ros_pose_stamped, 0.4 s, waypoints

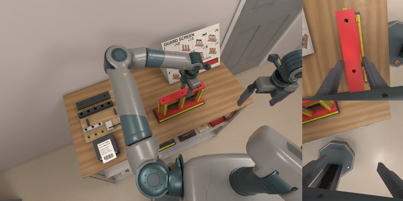R 380 -205 378, 0 0 -100, 0 -100 0, 128. L 547 61 195, 0 1 -100, -91 -41 0, 50. Base. Camera 24 229 1084, 46 3 -89, 1 -100 -3
right_pose: {position: {x: 0.3799, y: -0.2046, z: 0.3782}, orientation: {x: -1.000, y: 0.002, z: 0.002, w: 0.001}}
right_gripper: {position: 0.1280}
left_pose: {position: {x: 0.5474, y: 0.0608, z: 0.1948}, orientation: {x: -0.841, y: 0.541, z: 0.001, w: 0.003}}
left_gripper: {position: 0.0501}
base: {forward: 0.0000, left: 0.0000, turn_left: 0.000}

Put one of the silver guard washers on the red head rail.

right_pose: {position: {x: 0.3798, y: -0.2046, z: 0.3783}, orientation: {x: -1.000, y: 0.002, z: 0.002, w: 0.001}}
left_pose: {position: {x: 0.5469, y: 0.0784, z: 0.2238}, orientation: {x: -0.852, y: 0.523, z: 0.000, w: 0.000}}
base: {forward: -0.0001, left: 0.0000, turn_left: 0.000}
